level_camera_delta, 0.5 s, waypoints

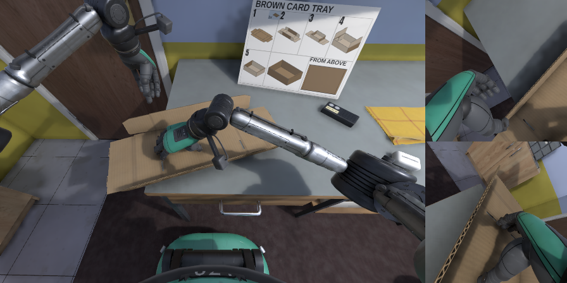R -99 423 248, -8 96 25, -97 -2 -23, 96, tips 15 -12 122, 21 106 124, 4 106 125, -13 107 121, -28 104 102. L -187 319 393, 1 91 -42, 4 -42 -91, 50, tips 15 -14 124, 21 -80 125, 4 -80 125, -12 -80 122, -28 -82 109. Base. Head 0 44. Camera 1218, 0 82 57, 100 0 0

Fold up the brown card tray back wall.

R509506508499504502500t501504501i500500500m500499500r500499500l500500501 L500501501500500500501t500500500i500500500m500500500r500500500l500500500 B497495516
